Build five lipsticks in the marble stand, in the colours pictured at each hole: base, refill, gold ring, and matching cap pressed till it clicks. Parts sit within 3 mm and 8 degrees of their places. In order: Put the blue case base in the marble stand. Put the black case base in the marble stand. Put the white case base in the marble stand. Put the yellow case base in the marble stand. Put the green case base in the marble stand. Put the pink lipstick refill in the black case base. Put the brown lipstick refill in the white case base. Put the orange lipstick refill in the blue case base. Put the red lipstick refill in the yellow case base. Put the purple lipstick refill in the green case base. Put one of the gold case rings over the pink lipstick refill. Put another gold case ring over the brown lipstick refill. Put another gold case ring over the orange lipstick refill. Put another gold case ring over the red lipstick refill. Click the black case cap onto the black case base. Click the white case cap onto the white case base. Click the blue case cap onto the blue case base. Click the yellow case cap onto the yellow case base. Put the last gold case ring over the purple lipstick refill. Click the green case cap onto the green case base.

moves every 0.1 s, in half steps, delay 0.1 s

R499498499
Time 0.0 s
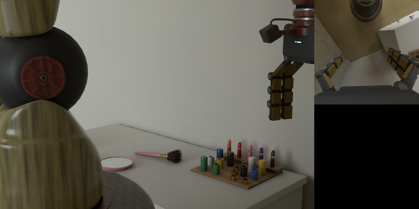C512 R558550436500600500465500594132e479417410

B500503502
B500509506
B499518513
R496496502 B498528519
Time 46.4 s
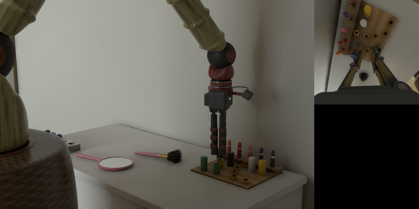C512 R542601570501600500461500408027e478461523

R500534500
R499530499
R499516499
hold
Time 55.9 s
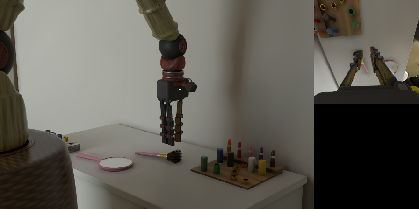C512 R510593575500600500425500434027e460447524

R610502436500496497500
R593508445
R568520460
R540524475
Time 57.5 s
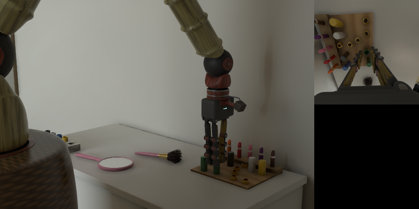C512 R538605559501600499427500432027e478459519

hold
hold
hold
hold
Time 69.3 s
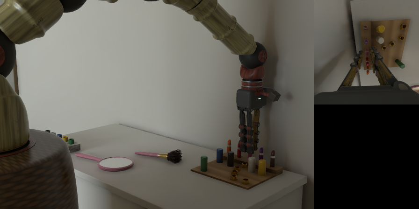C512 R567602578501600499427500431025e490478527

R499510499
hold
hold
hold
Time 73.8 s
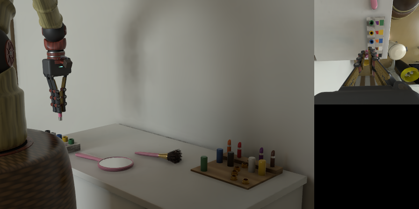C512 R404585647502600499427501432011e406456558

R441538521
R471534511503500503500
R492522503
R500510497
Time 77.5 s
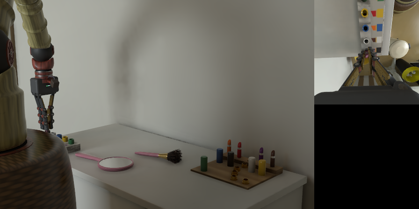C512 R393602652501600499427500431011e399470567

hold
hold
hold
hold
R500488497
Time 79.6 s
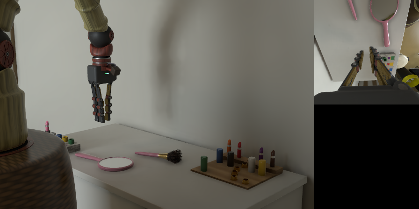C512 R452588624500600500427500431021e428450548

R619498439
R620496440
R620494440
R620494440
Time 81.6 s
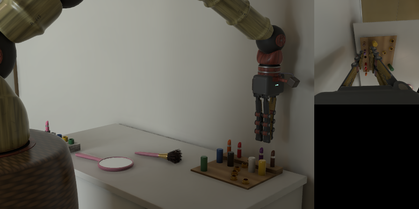C512 R577590564500600500427500431021e493472519

R515518493
R501508499
R496502502
hold
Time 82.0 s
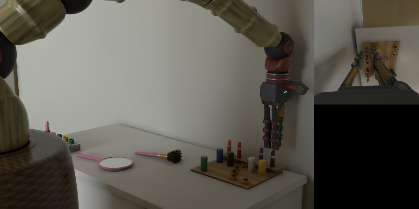C512 R581594562500600500427500431021e496478518

hold
hold
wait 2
R493496502
hold
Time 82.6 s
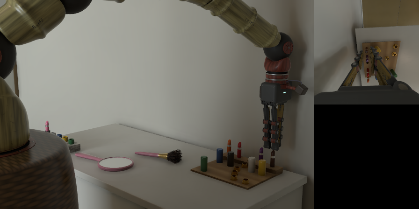C512 R581594563501600500427500432021e496478518

hold
hold
R497502500
R499510501
R499524501
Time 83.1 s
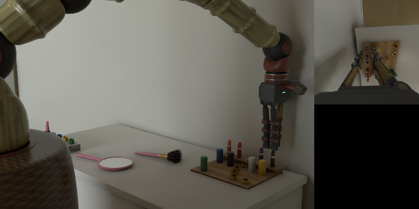C512 R580594563501600500427500431021e496478518

R497534500
R496536499
R496530499
R497518500
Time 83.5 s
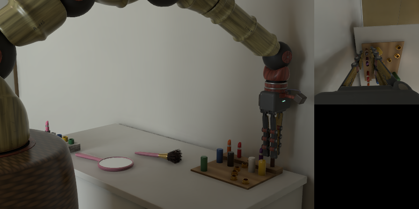C512 R580600563500600500427500431021e497482519

R497508500
R497502500
hold
hold
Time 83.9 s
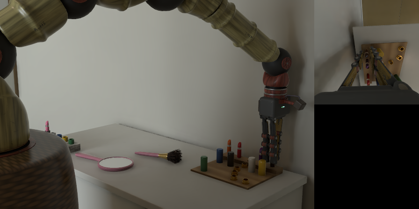C512 R580605563500600500427500431021e498484520

hold
R499496499500500500486
hold
hold
hold
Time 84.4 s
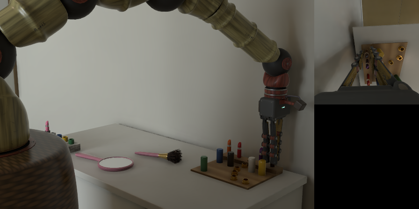C512 R581605563500600500427500431021e498485520

hold
hold
hold
hold
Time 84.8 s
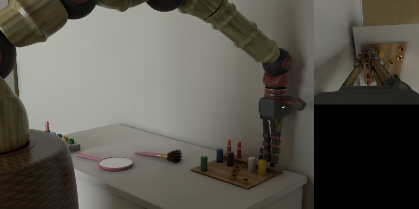C512 R581605563500600500427500431011e498485520

R496488499499500499504
R497474500
R496450502
R490424502
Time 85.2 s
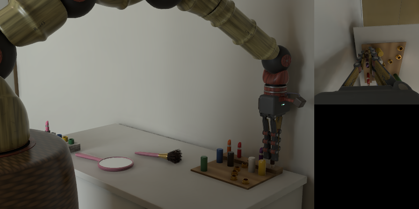C512 R581602563501600499427500432011e497483520

R476412508
R458420518
R430444530
R405470542
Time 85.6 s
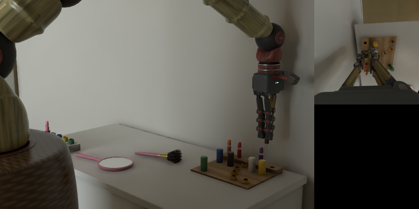C512 R574586566502600499427501431011e492471519

R385488551
R378494556501500501500
R376494556
R374496554
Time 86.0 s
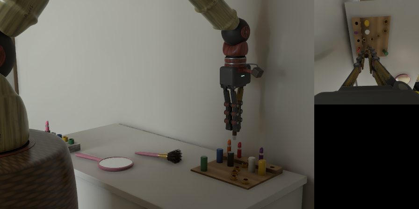C512 R551584577502600500427501431011e479459523

R374498554
R376498556
R376498556
R376496556
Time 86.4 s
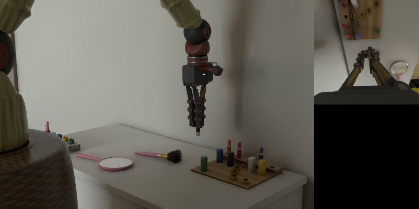C512 R524584589502600500427501431011e465451528

R374496554
R375496553
R377496554
R377496554
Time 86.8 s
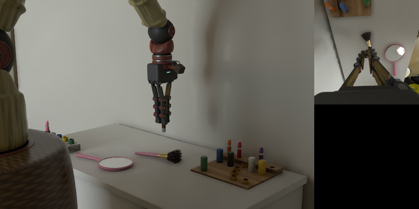C512 R497584601502600499427501431011e452447534

R377496554500500503500
R377496554
R376498556
R376498556
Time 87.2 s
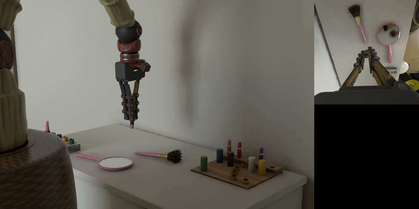C512 R471584613502600499427501431011e439445539

R376496556
R377494554
R377496554
R376496556
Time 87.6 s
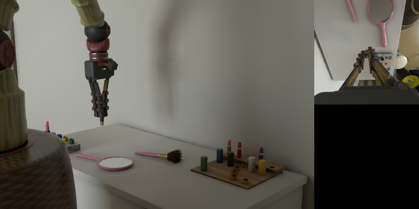C512 R445584624502600499427501431011e426446545

R376498556
R376496556
R380504551
R385514548
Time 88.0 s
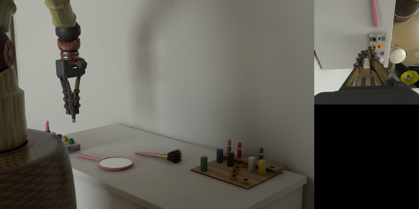C512 R421584635502600499427501431011e413450552

R406528541
R437536529
R468536514
R489526503
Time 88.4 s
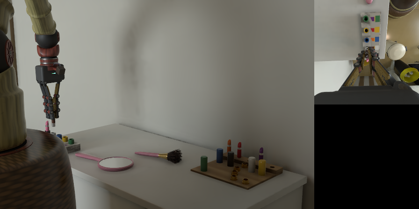C512 R400591644502600499427500431011e403458559

R499512499
hold
hold
R500498497
hold
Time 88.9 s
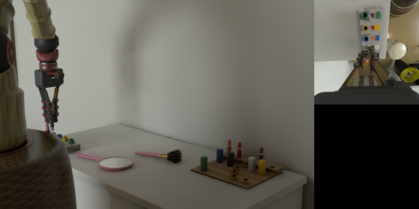C512 R400594645501600499427500431011e402461561

hold
hold
R503494494
R504496493
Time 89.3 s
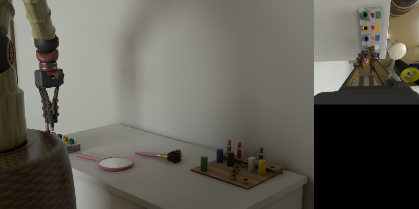C512 R400594645501600499427500431011e402461561

hold
hold
hold
hold
R500500497
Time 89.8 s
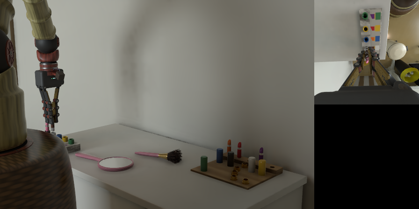C512 R400594644501600499427500431011e403461560

R500504497
R500506497
R500506497
R500508497
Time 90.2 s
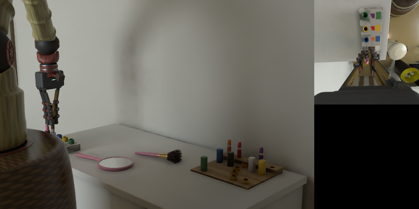C512 R400596644501600499427500431011e403462561

R500508497
R500508497
R500506497
R500506497
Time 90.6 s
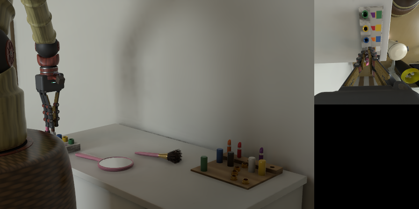C512 R400598644501600499427500431011e403463562

R500506497
R500508497
R500508497
R500506497
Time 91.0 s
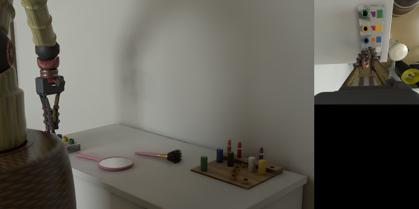C512 R400601644501600499427500431011e403465562

R500504497
hold
R500498497
hold
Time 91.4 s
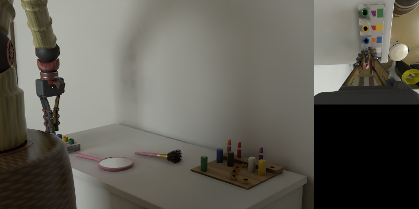C512 R400602644501600499427500431011e403466563

hold
R500496497500500500510
hold
hold
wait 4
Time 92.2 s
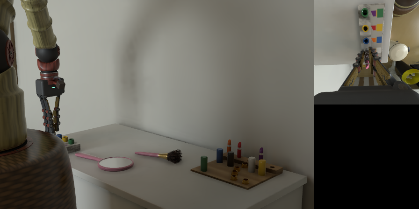C512 R400602644501600499427500431018e403466563

hold
R500492497
R500480497
R500464497
R500440497
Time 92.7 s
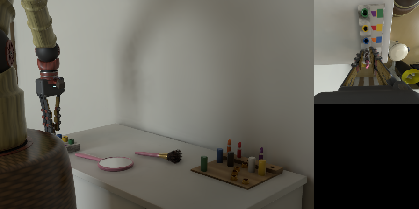C512 R400601644501600499427500431021e403465563

R506430494
R521438490
R543458483
R574474474
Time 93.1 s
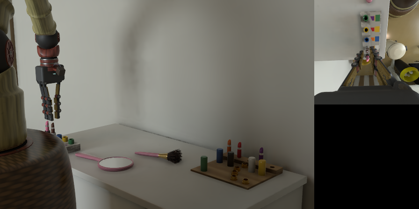C512 R402589644501600500427501431021e404457558

R599486462
R618492457
R623494454
R625494453
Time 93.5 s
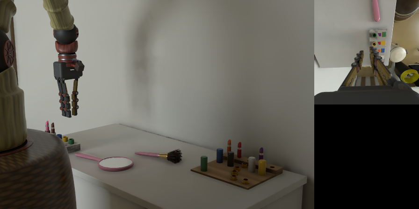C512 R421586637501600500427500431021e414452554

R625496453
R625496453
R625498453
R626496454
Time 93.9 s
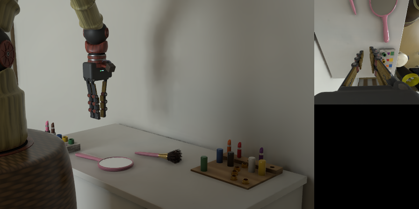C512 R448586628500600499427500431021e427450549

R626496454
R625494456
R623496454
R623496454
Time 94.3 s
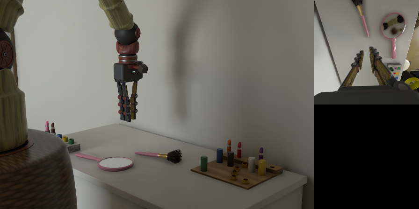C512 R475586619500600499427500431021e440450544

R626498454
R626496454
R625496453
R625496453
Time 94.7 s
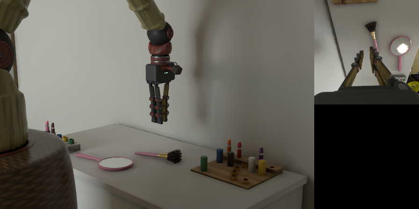C512 R498586611500600499427500431021e454453540

R625496453
R625498456
R622500456
R616508456
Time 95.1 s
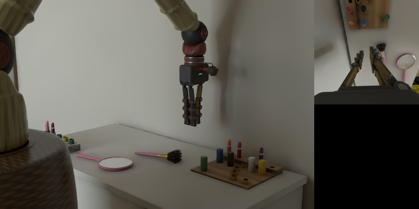C512 R525586601500600499427499431021e468459536

R604514460
R576526470
R548528482
R520524491
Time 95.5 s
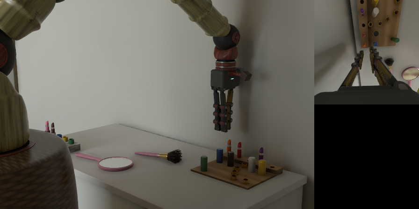C512 R550589593500600499427499431021e480469533

R506512497
R499504499
hold
hold
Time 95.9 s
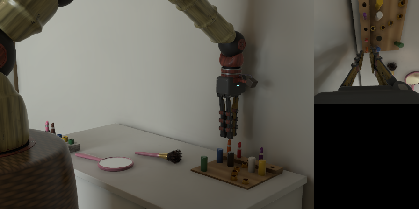C512 R553594592500600499427500432021e482472533

hold
hold
R497498500
hold
hold
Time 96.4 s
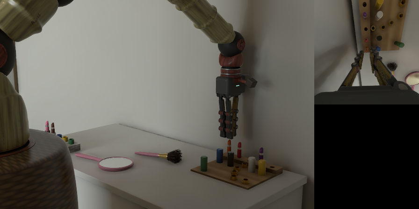C512 R553594592501600499427500432021e482472534

hold
R500502497
R500510497
R500524497
R499534499
